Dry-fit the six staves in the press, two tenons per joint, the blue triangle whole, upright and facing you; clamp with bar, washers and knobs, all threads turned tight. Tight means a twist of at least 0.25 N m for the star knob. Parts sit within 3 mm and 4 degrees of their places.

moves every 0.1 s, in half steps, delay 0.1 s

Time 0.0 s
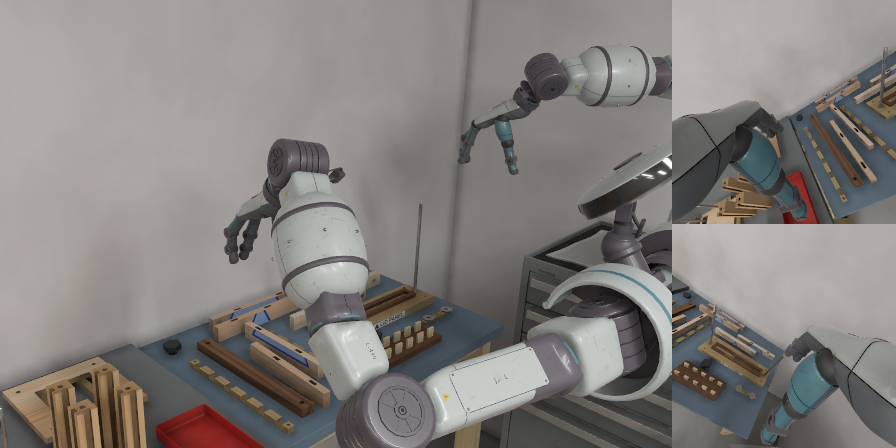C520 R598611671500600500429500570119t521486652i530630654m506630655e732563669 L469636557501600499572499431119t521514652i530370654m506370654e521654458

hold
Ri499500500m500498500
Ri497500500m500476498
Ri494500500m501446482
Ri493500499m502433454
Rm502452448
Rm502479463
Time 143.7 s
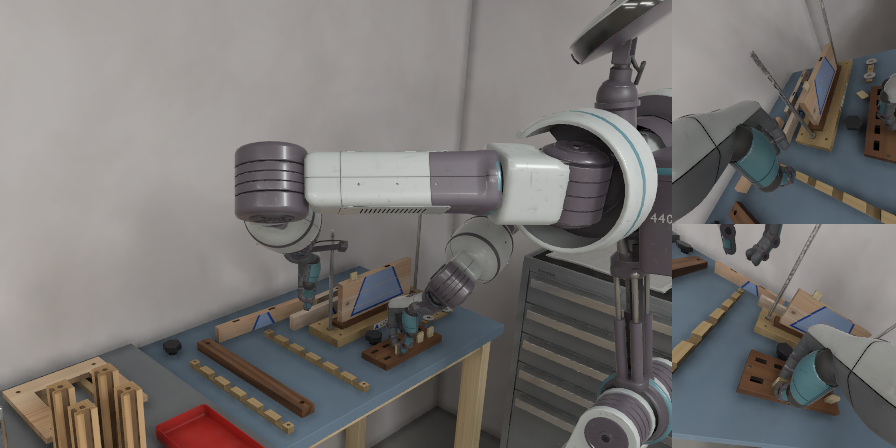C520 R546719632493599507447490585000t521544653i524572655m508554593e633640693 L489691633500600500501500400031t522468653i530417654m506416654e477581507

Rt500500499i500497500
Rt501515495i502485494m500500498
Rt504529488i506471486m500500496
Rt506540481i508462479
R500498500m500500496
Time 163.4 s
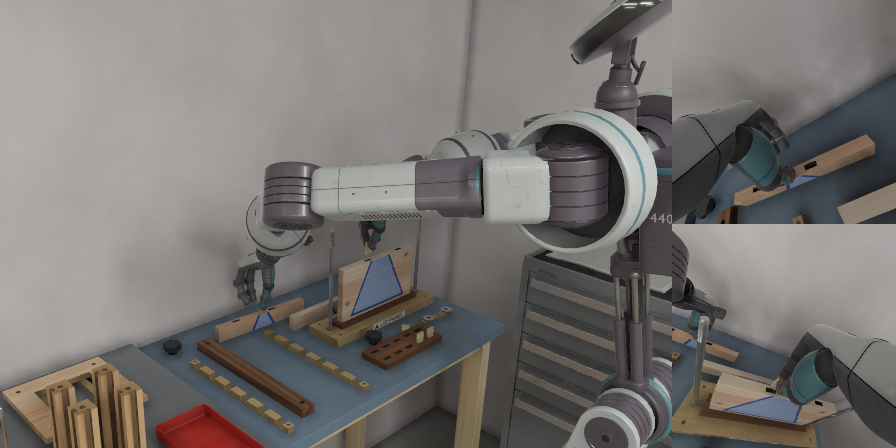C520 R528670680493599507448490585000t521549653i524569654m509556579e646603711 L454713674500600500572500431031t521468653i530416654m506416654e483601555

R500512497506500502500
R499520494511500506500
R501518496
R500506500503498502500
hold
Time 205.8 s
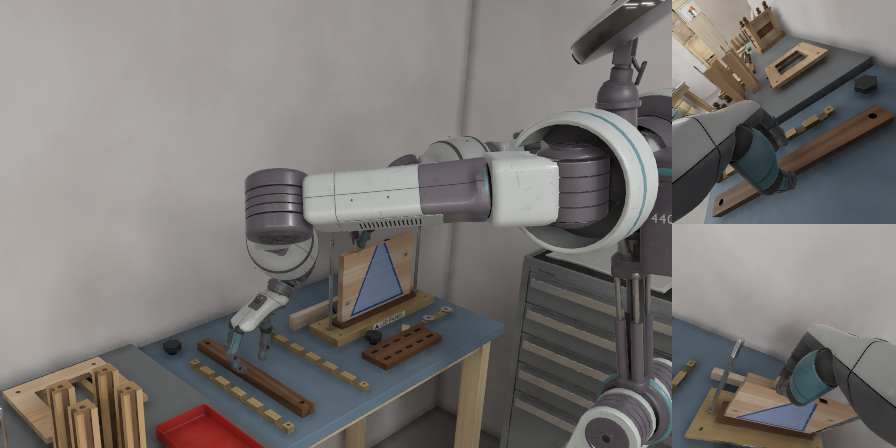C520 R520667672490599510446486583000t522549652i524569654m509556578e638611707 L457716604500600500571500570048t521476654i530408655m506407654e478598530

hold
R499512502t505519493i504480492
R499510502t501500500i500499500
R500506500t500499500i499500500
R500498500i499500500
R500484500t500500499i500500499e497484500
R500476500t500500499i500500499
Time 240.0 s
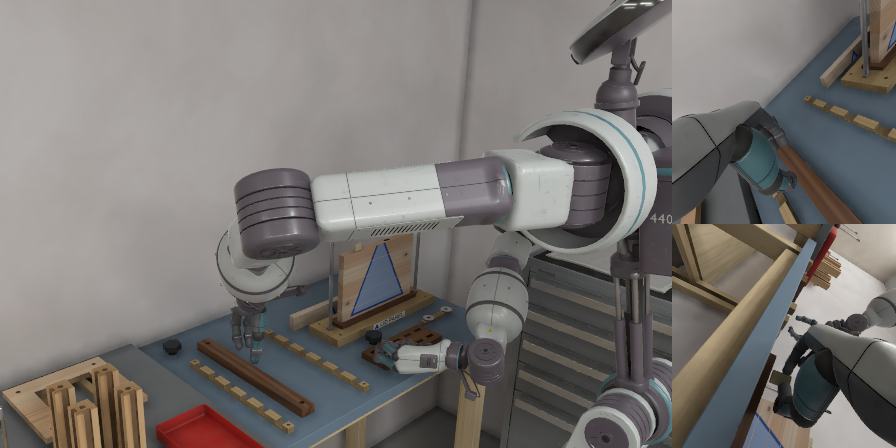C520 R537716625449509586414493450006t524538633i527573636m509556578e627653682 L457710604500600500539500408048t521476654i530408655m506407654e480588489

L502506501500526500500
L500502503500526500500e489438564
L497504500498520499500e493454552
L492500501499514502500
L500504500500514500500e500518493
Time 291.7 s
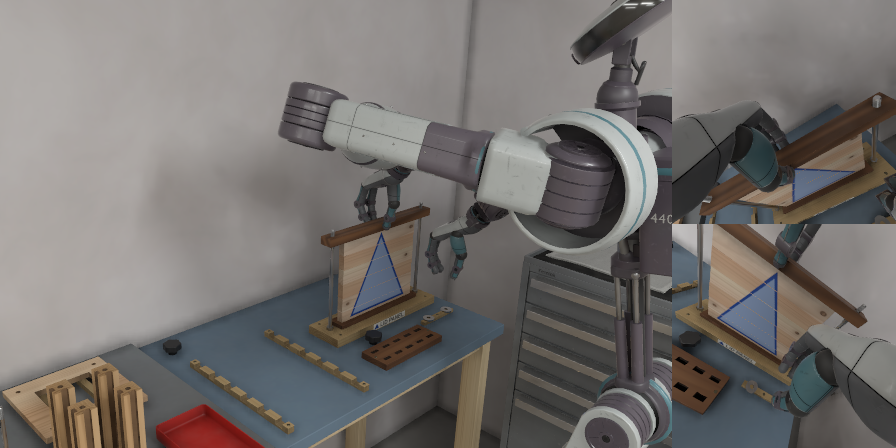C520 R580691683500600499428501570034t521531653i530585654m506585654e704608707 L534658686501600500571500429030t521467653i529417654m505416654e491568575

hold
hold
Rt500499501i500502501m500499500
Rt500490502i498513503m501489493
Rt500474502i496529502m502474473
Rt500463499i493534499m502472454
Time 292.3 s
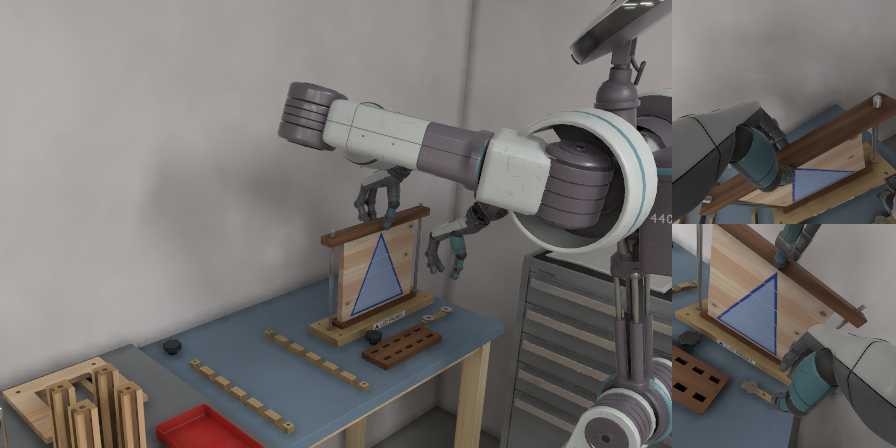C520 R580691683500600499428501570040t521525654i529594657m507578650e704608707 L534658686501600500571500429030t521467653i529417654m505416654e491568575

Rt501466497i498530496m499483452
Rm500494468
Rt500491498i496508497m501499485
Rm501499494
hold
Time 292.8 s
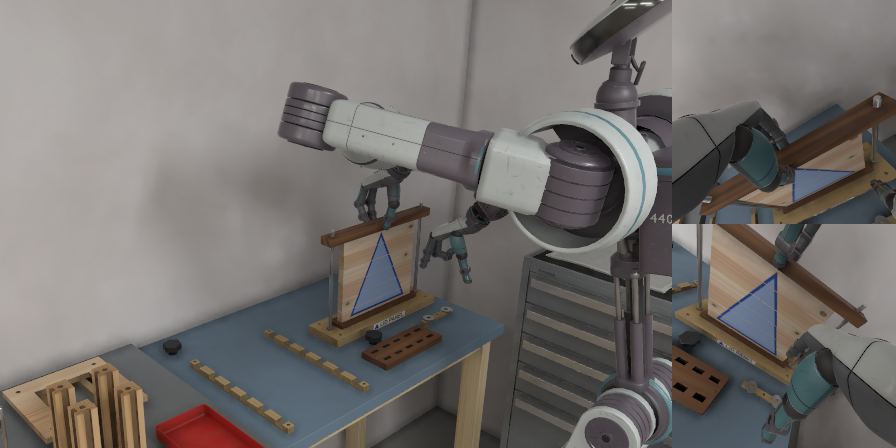C520 R580691683500600499428501570085t522486652i523629653m508555595e704608707 L534658686501600500571500429030t521467653i529417654m505416654e491568575

R497506500t500503501i499497501 Lt500489497i500508498m500504499
R496516499t500507502i500494502 Lt501500500i500501500m500501500
R490536500t500510501i500491502 L498500499t500501500i500499500m500499500
R484556501t500511501i500490501 L500496500
R480574497500502500500t500510500i500490500 L500482500t499500500i500499500m500499500
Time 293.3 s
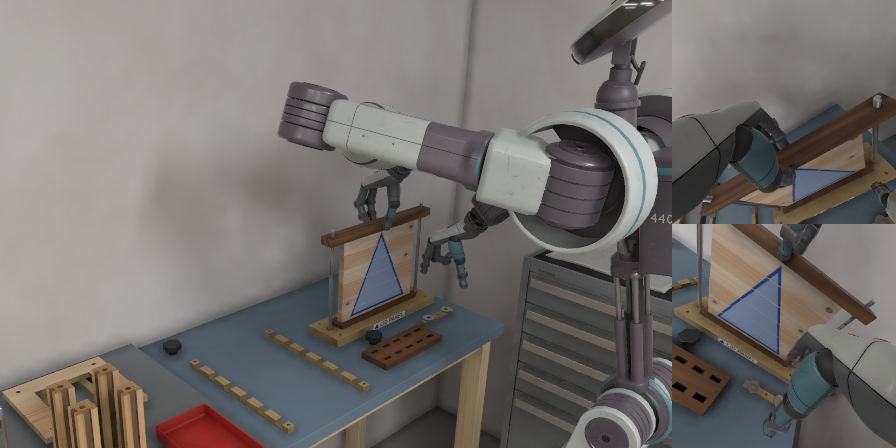C520 R578696684500600499428501570072t522495654i522621655m508554593e703610707 L534658686501600500571500429034t521470653i530416655m505415654e491568575

R477586498t500510500i500490500e460544497 L500460497i500499500m500499500
R477586498502502501500t500510500i500490500e460542497 L495446486t500505500i500495500m500495500
R480580497502502501500t500510499i500490497e465542494 L490446467t501508500i500491500m500491500
R484566495t500509495i500490492e473536492 L482462441t501509500i500491500m500491500
R487544498t501509489i502490487 L470478417m500495500e470478420
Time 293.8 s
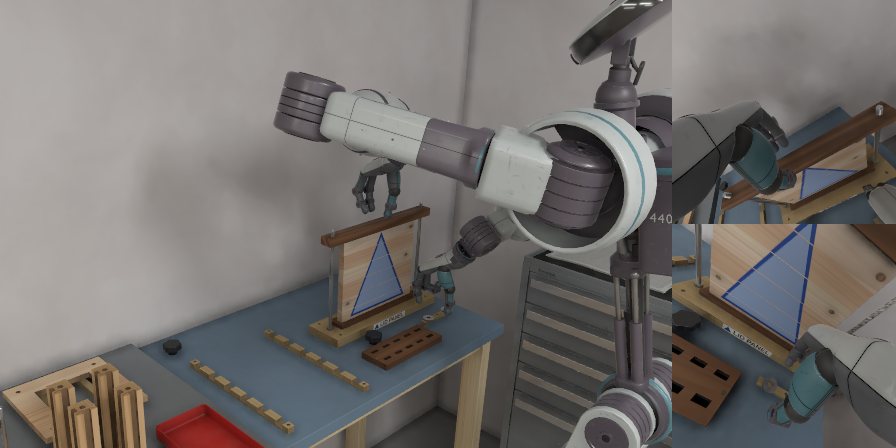C520 R572717683500600499429501571048t522511653i522604653m508554593e693621706 L532648681501600501571500429046t521475653i530409655m505408654e489562570

R494526498t502509484i503491484 L463494400e466488405
R497512498500502500500t502507487i503491488 L460500393e466496395
Rt501505490i501497494 L460502393e472500391
Rt500504496i499501500 L462512394497498500500e474506391
Rt500508496i500496498m500500498 L462524397e479516394
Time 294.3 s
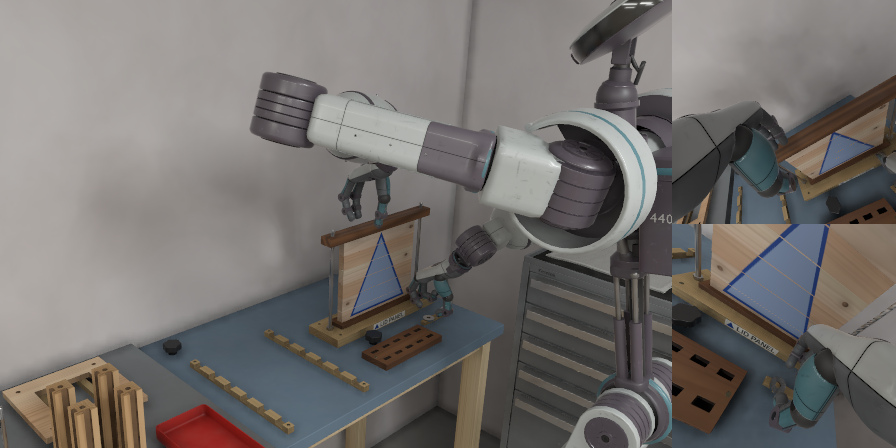C520 R571722683500600500430501571029t524523635i525591635m508554593e690624705 L523646655501600501571500429054t521479653i530405655m505405654e481559545

Rt500500499i500498499m500501500 L463532400e484522395
Rt500501499 L463542400e488528393
Ri500501501m500500501 L463546402e493532392
L465546404499500502500e499532392
L467544408e505532394
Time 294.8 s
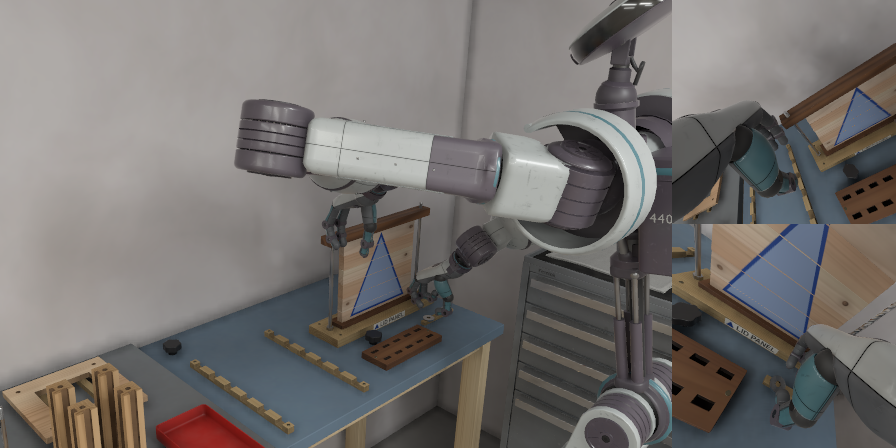C520 R571722683500600500430501571025t524527633i525590635m508555593e690625706 L514656628500600500571500430054t521479653i530405655m505405654e477566516

L473538422e507526410
L479526444
L488516469
L494506491500498500500
hold
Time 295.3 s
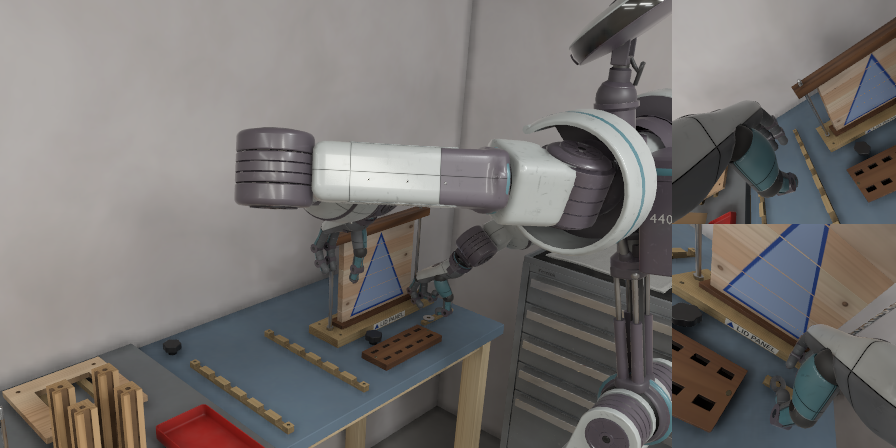C520 R571722683500600500430500571025t524527633i525590635m508554593e690625706 L509663613500600500571500430054t521479653i530405655m505405654e479572495

hold
L500498500
hold
hold
hold
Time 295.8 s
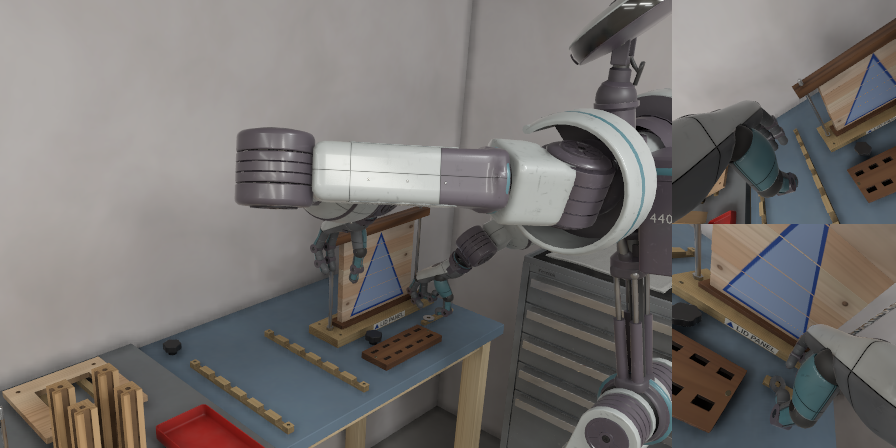C520 R571722683500600500430501571025t524527633i525590635m508554593e690625706 L509663613500600500572500431054t521479653i530405655m505405654e479572495

L500500500
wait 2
R501504496
R501508496502500501500
R501516496
R500520497
R500520500
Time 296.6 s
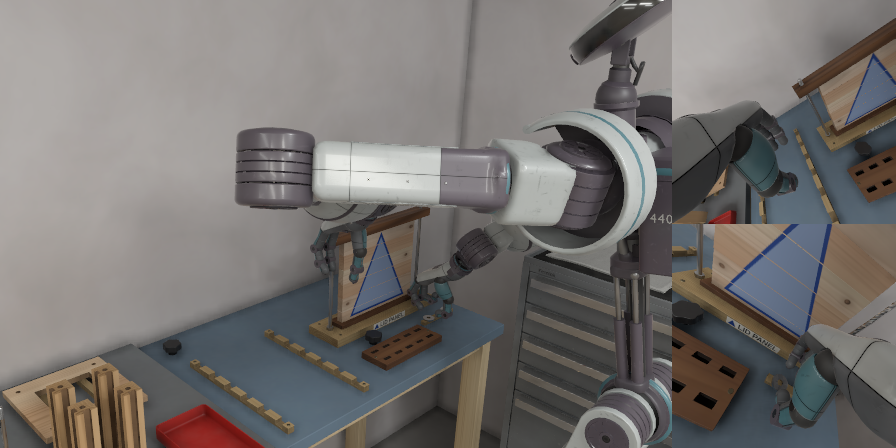C520 R571724682500600500430500571025t524527633i525590635m508554593e690626705 L509663613500600500572500431054t521479653i530405655m505405654e479572495

R500516500
hold
hold
R500500500
hold
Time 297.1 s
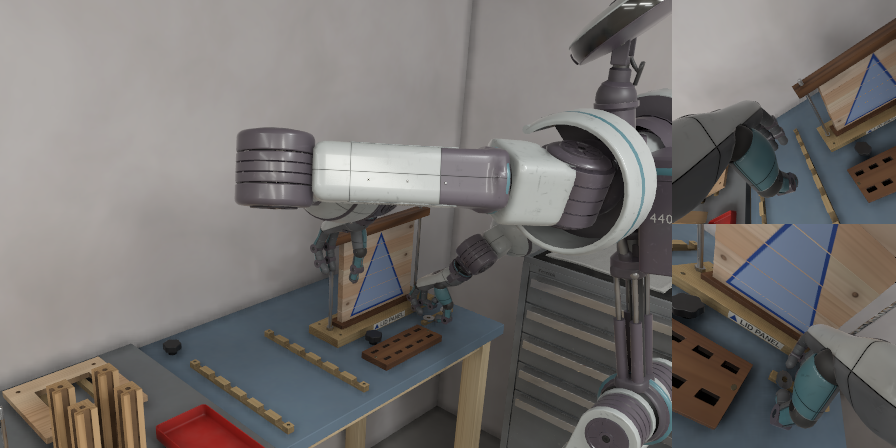C520 R571727682500600500430500571025t524527633i525590635m508554593e690628704 L509663613500600500572500431054t521479653i530405655m505405654e479572495

Rt500501501i500498500
Rt500504501i500495500
Rt500505500
Ri500495500
Rt500503500i500495500
Ri500495500
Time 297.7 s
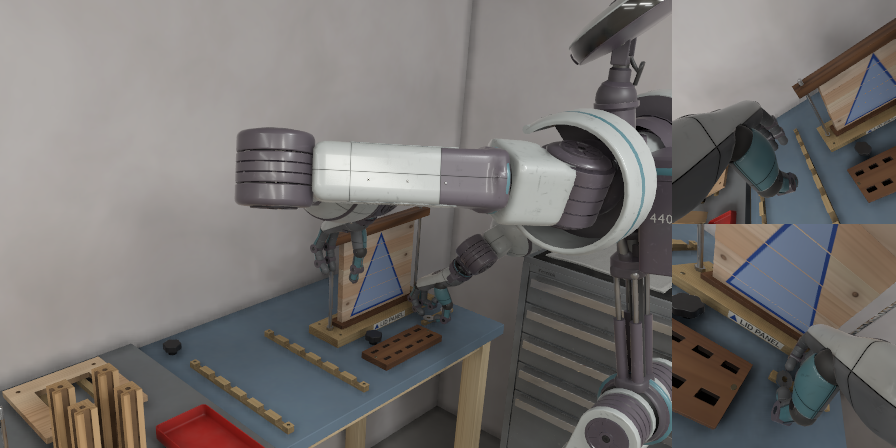C520 R571727682500600500430500571017t524531633i525584635m508554593e690628704 L509663613500600500572500431054t521479653i530405655m505405654e479572495

Rt500502500i501495500
Rt500503500i501495500
Rt500503500i501495500
Rt500500499i500499499
Rt500502498i500497498m500500497
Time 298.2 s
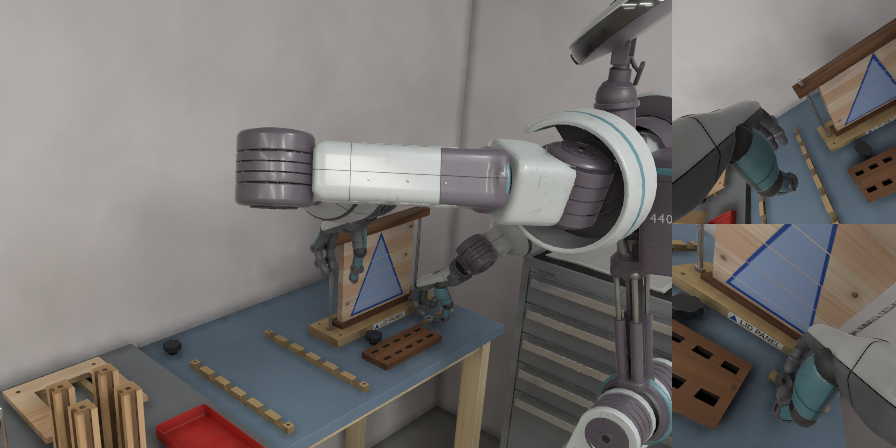C520 R571727682500600500430500571012t524533634i526578636m508554593e690628704 L509663613500600500572500431054t521479653i530405655m505405654e479572495

Rm500499496
Rt501504499i501496499
R500498500m500500496
R500494500m500500496
R500486500t500503498m500500496
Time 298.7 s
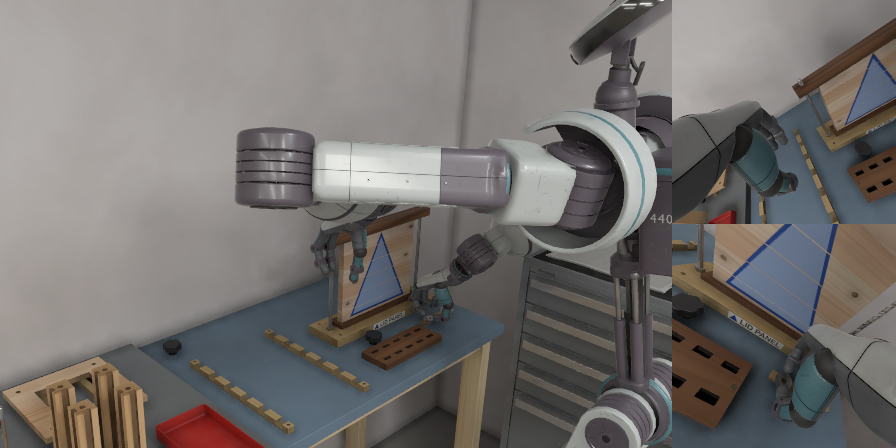C520 R571727682500600500430500571012t525534634i526579636m508554588e690628704 L509663613500600500572500431054t521479653i530405655m505405654e479572495

R500476500m500500496
R498462499t499502499i500497499e502478507
R494448498i500497499m500501499e500472510
R484430491i500497499e494472511
R477420480t500502499m500501501e484476511
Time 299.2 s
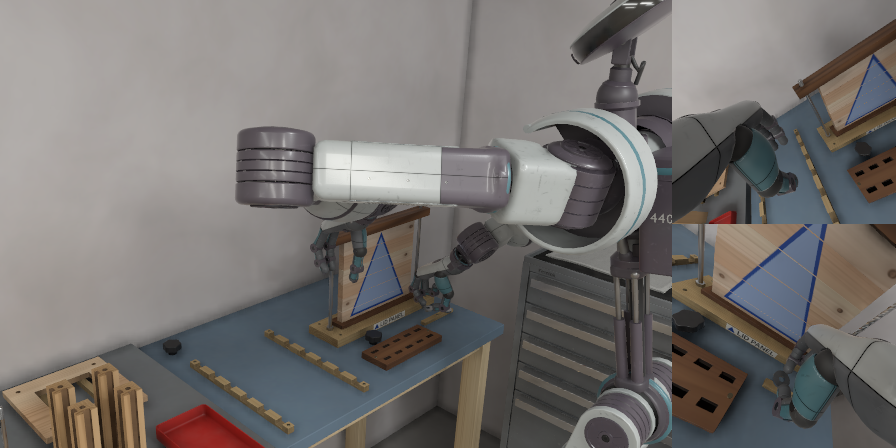C520 R570717681499600500430499571011t524535633i526578636m508554583e690624706 L509663613500600500572500431054t521479653i530405655m505405654e479572495

R465408474m500500501e472474514
R458404469e458474516
R457404468t500502499i500497499e451476516
R455402466t500502500e446476515
R455402466t500502501i500498501m500500509e443472512 L500498500
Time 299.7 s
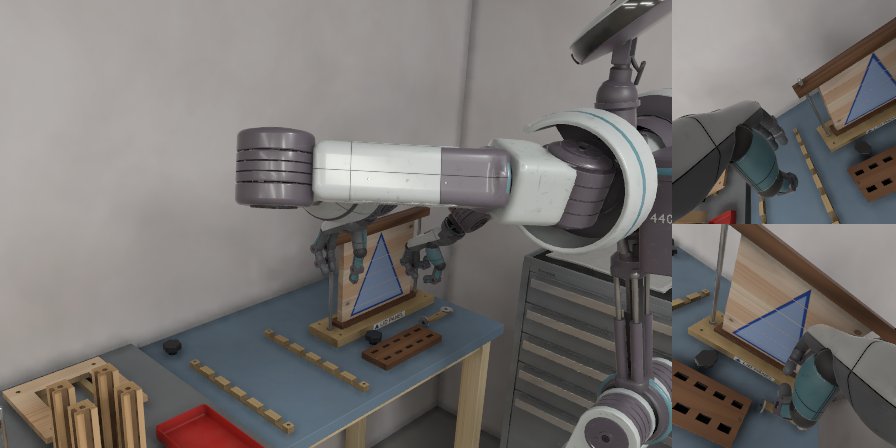C520 R561693674499600500430499571007t524537632i527574635m508554584e683617709 L509663613500600500572500431054t521479653i530405655m505405654e479572495

R455402466t500504501i500496501e439470512
R455402466t500505501e436468509
R460410467498498499500t500505500i501495500e437470508
R473444480t500504500i501495500
R490482493t500504500i501495500
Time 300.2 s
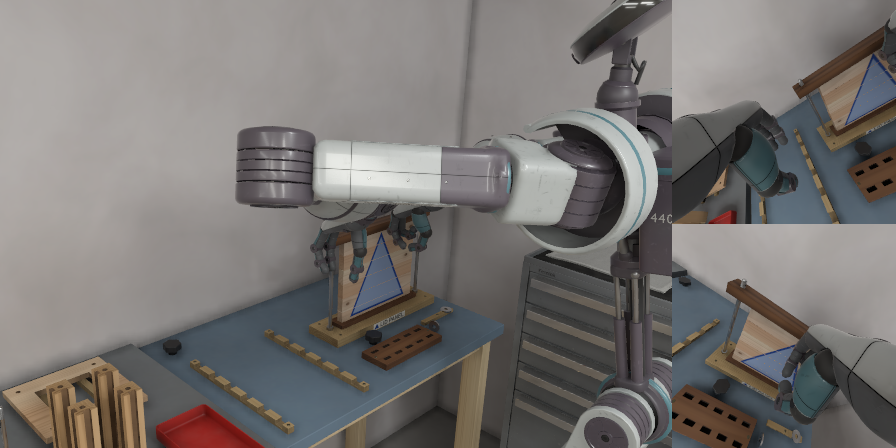C520 R550668665499600500429500571000t524543633i527569636m508554593e667609712 L509663613500600500572500431054t521479653i530405655m505405654e479572495

Rt500504500
Rt500504500
Rt500505500
Rt500505500
Rt500501499i500498499m500500499
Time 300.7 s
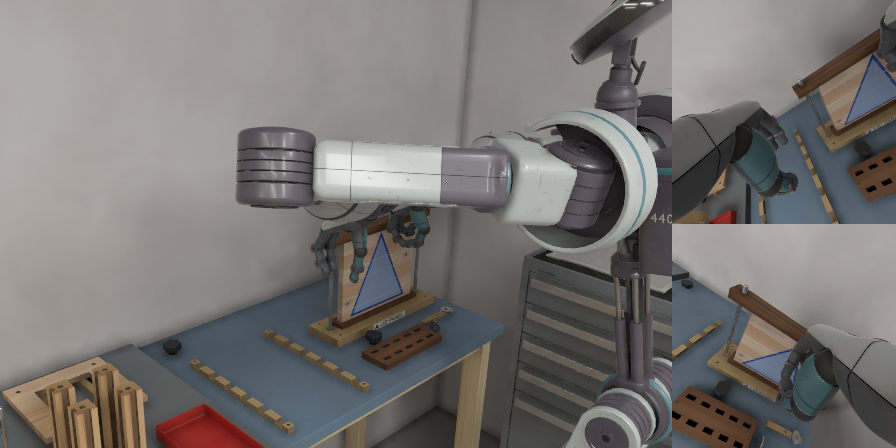C520 R550667665500600500429500571000t524548634i528566636m508554593e665609712 L509663613500600500572500431054t521479653i530405655m505405654e479572495

Rt500501498i500497498m500500497
Rm500499496
Rm500500496
Rm500500497
R504506501500496500500t501499500i500502500
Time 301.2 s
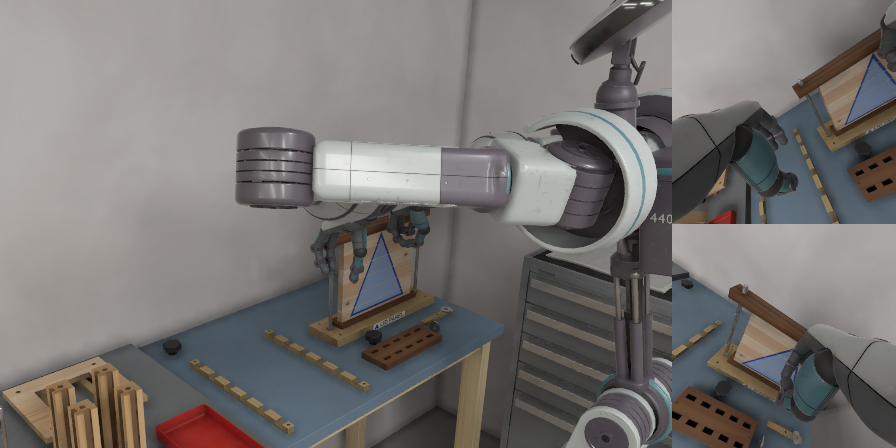C520 R550667665500600500429500571000t524548633i528565635m509554589e665609712 L509663613500600500572500431054t521479653i530405655m505405654e479572495

R510516500500490500500t500489502i498513501m500500502
R520530500500480500500t500482500i497522500m500499504
R530544500500470500500t500480502i497521500
R538552503500464500500t500487501m500500503
R539554504499460502500t500495500
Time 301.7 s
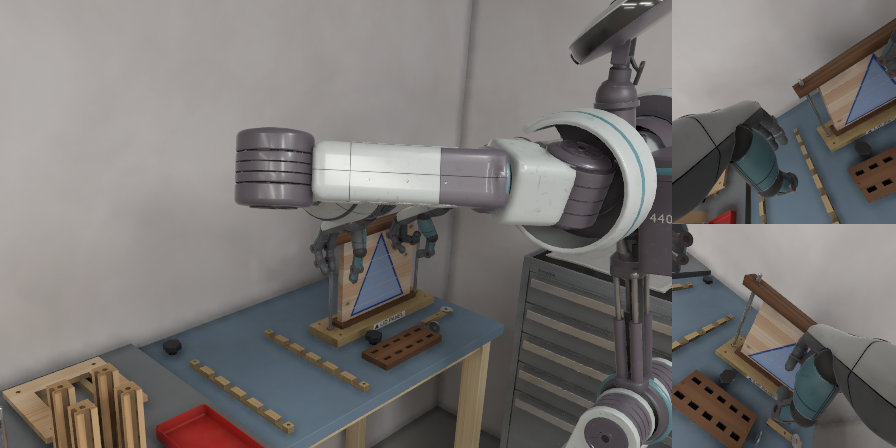C520 R554675665500600500418500558020t524529634i525587635m509553592e673610712 L508663613500600500572500431054t521479653i530405655m505405654e479572495

R538556503499460502500m500501501e572494494
R539558502499462502500e565492494
R537556500500462500500t500500499
R538556503500462500500
R538554503499462502500
